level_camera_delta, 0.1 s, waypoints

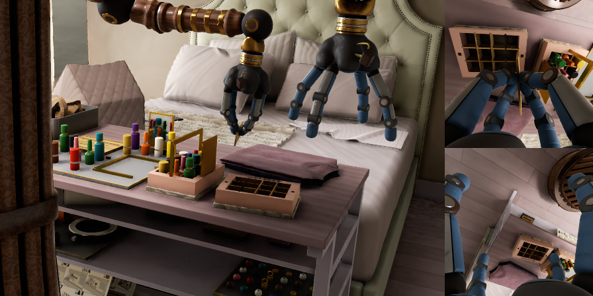R 256 227 1096, 0 100 0, -77 0 64, 195, tips 0 -110 179, 109 0 179, 0 109 179, -109 0 179. L 67 339 1457, -10 100 2, -83 -7 -55, 2, tips 0 11 177, 10 -2 177, 1 -11 178, -10 2 176. Base. Camera 553, 2 26 96, 100 -6 0

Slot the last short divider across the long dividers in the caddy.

R500500500500500500500t500500500m500500500 L520550480499506497498t501474481i458505461m496540467r533490474 B500500500
